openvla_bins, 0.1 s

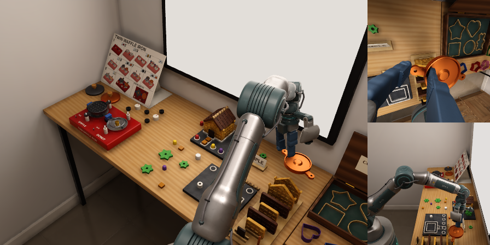R 408 116 1322, 14 91 40, 45 30 -84, 40. Base. Camera 1139, 0 -77 -63

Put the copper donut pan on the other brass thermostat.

121 133 120 128 155 149 62 128 128 128
